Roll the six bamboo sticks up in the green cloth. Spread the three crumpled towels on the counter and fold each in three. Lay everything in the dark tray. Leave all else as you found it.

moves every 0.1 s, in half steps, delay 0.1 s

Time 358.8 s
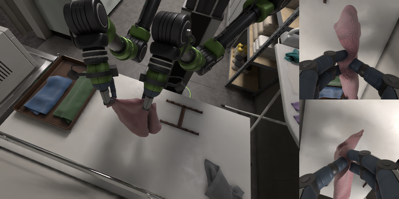C560 R480608309511599492478510597000t500489645i512505646m488505647e495619384 L510609308487599491484489402000t500508642i512491645m488492645e570615368

R518520473498466501500i500488495 L519520508501480502500
R518524473498466501500 L517524508501480504500
R518526475500466500500 L515528509501480504500
R521530476500468500500 L513530509501480504500
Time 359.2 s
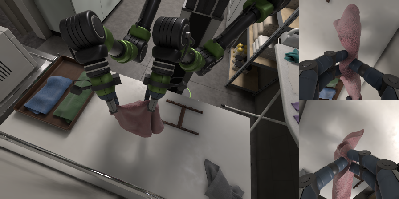C560 R482613304512599494459510590000t500489645i512505647m488505647e496617382 L512613309486599490497489401000t500508642i512491645m488491645e572618370

R521536478498468501500 L511538510503482503500
R520544480498468501500 L509546510503482503500
R518554483498468501500 L506554509503482503500
R517560485498468501500 L504560509505482503500
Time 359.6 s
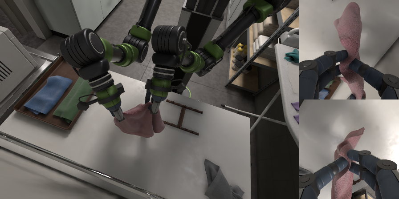C560 R485622301513599496442510581000t500489645i512505647m488505647e497617382 L513622311485598490508491401000t500508642i512491645m488491645e574622373

R517564485498470501500 L504564509505484505500
R515566486498472501500 L507566511505486505500
R513566488498476501500 L507566511503488505500
R513568493499478502500 L507566511503490505500
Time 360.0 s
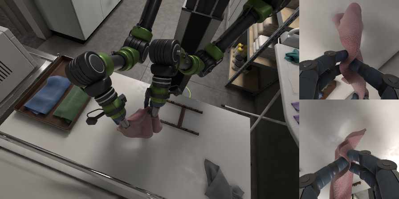C560 R487632298513599497430511571000t500489645i512506647m488505647e498619383 L514632312484598492516494401000t500508642i512491645m488491645e578627376

R508566498501484502500 L505568511505494503500
R503566503500488500500 L502566514505498503500
R490562511500492500500 L492564517505502503500
R480562520 L483560521503506503500
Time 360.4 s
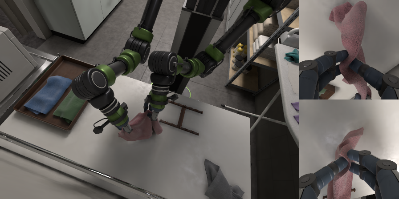C560 R487644298513599499424511565000t500489645i512506647m488505647e499621385 L514644314482598494518498402000t500507642i512491645m488491645e582632379

R472556526500496500500 L475556523502508501500
R467552531 L470552527504510501500
R466548534500496500500 L468550527504510499500
R464546534 L466548528502512499500
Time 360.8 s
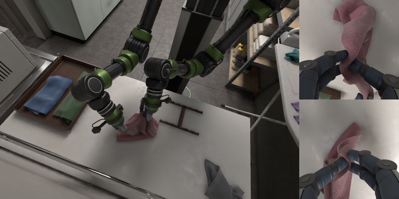C560 R481655304513599499423511563000t500489645i512506647m488505647e498625389 L507655319482598498512500401000t500507642i512491645m488491645e583633381

R462544535 L466544528500512500500
R460542535498498501500 L464542528501512502500
R460540537 L462540529501512502500
R458540538500496500500 L460538529501512502500
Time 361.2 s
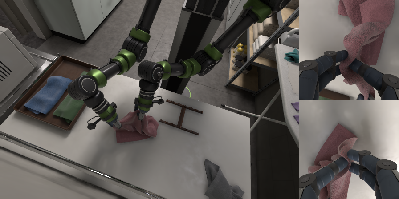C560 R474662309513599498422511562000t500489645i512506647m488505647e495628394 L501662323481598499505500400000t500507642i512491645m488491645e582633384

R456536538 L460536529500512500500
R454534539499498498500 L460534529500512500500
R455532541498498499500 L459532532500512500500
R453530541 L459530532501512502500
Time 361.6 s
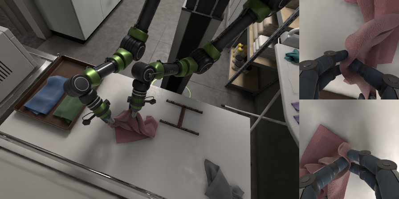C560 R465670316514599498421512560000t500489645i512506647m488505647e492630398 L493670329482598501497501400000t500507642i512491646m488491645e579632386

R454526539499498498500 L460526529501512502500
R458522536499498498500 L463522526499512502500
R465516532 L469516523498510501500
R472512526 L475514521498508501500
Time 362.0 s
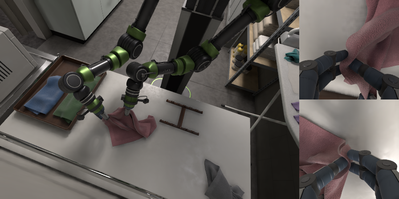C560 R458673322515599498421513560000t500489645i512506647m488505647e489631401 L486674333481598502491500400000t500507642i512491646m488491645e576631387

R478508520 L481508513500506500500
R485504514 L488504509501504502500
R494502508500500500500 L495500505
Lt500491497
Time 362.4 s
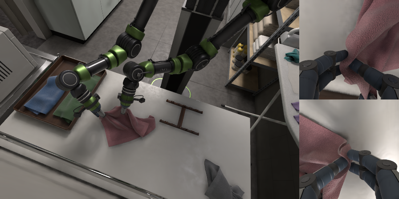C560 R454675325515599498421514560000t500489645i512506647m488505647e488631403 L483675335481598503488500401000t500507642i512491646m488491645e574629387

hold
L502498501m500508497
Lt500491496i500510496
Lm500509496
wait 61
R504496501 L504498501
R508496500 L508498500 B500498500
R512498499 L512498499 B500496500
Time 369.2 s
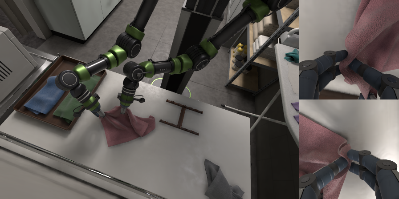C560 R454675325515599498421513560000t500489645i512506647m488505647e488631403 L483675335481598503488500401000t500507643i512490646m488491646e575630387

R514498498 L514498498 B500493500
R518498497 L518498497499502498500 B500492500
R522498496 L521498494 B500490500
R528498495 L527498493 B500489501
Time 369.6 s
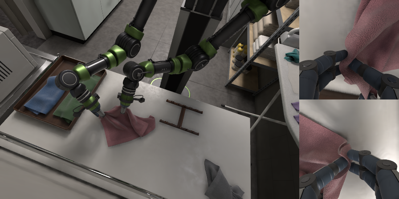C560 R454675325515599498421514560000t500489645i512506647m488505647e486632404 L483675335481598502488500401000t500507643i512490646m488491646e573631389

R529498492 L531500492 B501487501
R531498492 L533498491 B501487500
R533498491 L533498491 B500486500
R537498492 L535498491 B500485500
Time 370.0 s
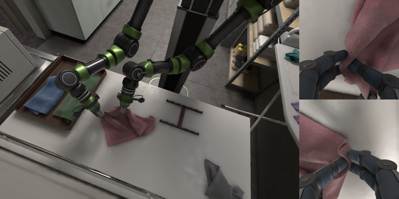C560 R454675325515599498421513560000t500489645i512506647m488505647e483633406 L483675335481598503488500401000t500507643i512490646m488491646e572634390

R539496492 L539498492 B500483501
R539496492 L539498492 B501483501
R539498490 L539500490 B500483501
R539498490 L539498490 B501484500
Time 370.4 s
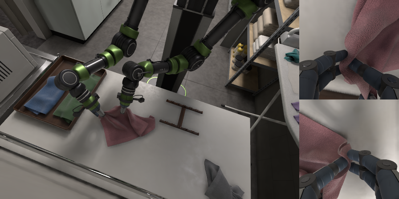C560 R454675325515599498421513559000t500489645i512506647m488505647e480634408 L483675335482598502488500401000t500507643i512490646m488491646e570637393

R539498490 L541500489 B500484500
R539498490 L539498490 B501484500
R537498492 L537498490 B500485500
R533498493 L533498491 B500486500
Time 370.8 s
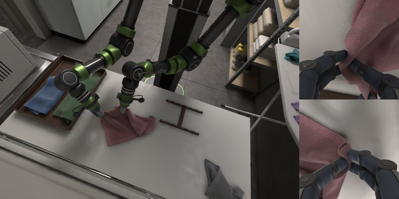C560 R454675325515599498421513559000t500489645i512506647m488505647e476636410 L483675335481598503488500401000t500507643i512490646m488491646e568639395

R531498492 L531498492 B500487501
R529498492 L530498494 B501488501
R527498493 L525498493 B500489500
R523498494 L523500494 B500491500
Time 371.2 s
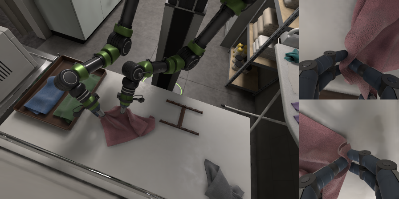C560 R454675325515599498421513559000t500489645i512506647m488505647e474636411 L483675335481598503488500401000t500507643i512490646m488491646e566641397

R520498497 L520498497 B500493500
R515498500498502500500 L516498498 B500495500
R512498499 L512498497 B500497500
hold
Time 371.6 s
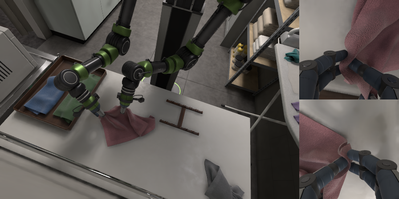C560 R454675325515599497421514560000t500489645i512506647m488505647e473637412 L483675335482598503488500401000t500507643i512490646m488491646e565642398

hold
L502498501
hold
hold
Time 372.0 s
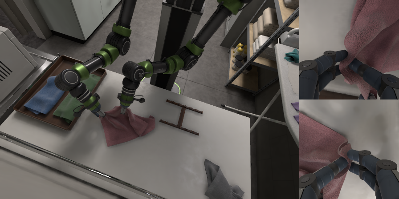C560 R454675325515599497421514560000t500489645i512506647m488505647e473637412 L483675335482598503488500401000t500507643i512490646m488491646e565642398

L502498501
hold
Lt500495497i500507497m500506497
Lt500507501i500496500m500495500
Lt500519503i500484501m500483501
Lt500522503i500481501m500481501
Lt500519502i500482501m500483501
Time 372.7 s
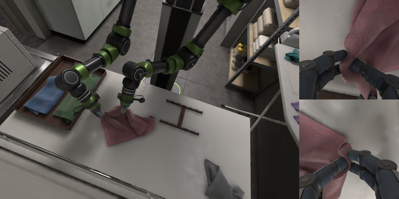C560 R454675325515599497421514560000t500489645i512506647m488505647e473637412 L483675335482598502488500401017t500517644i512483646m488483646e565642398

Lt500510500i500491500m500491500
Lt500503500
Lm500499500
hold
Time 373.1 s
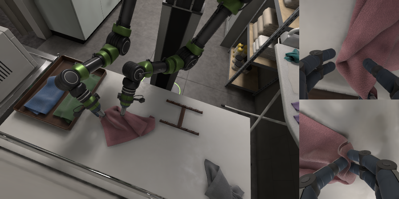C560 R454675325515599497421514560000t500489645i512506647m488505647e473637412 L483675335482598503488500401042t500530645i512471647m488471646e565642398

hold
hold
hold
hold
